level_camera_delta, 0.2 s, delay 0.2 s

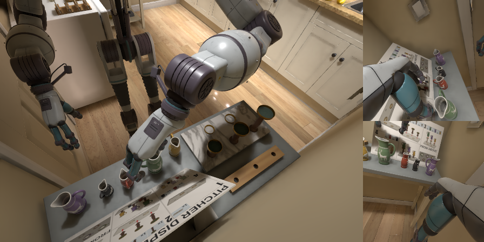R -373 615 365, 23 97 0, 20 -5 -98, 119, tips 21 -14 152, 30 130 154, 6 130 155. L -57 466 196, -2 100 -2, 62 3 78, 73, tips 22 -11 153, 29 -104 155, 5 -104 154. Base. Camera 640, 6 82 57, 100 -7 0

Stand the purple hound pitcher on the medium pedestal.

R500500500t500500500i500500500m500500500 L444487476500471499493t500494500i500504500m500502500 B500500500
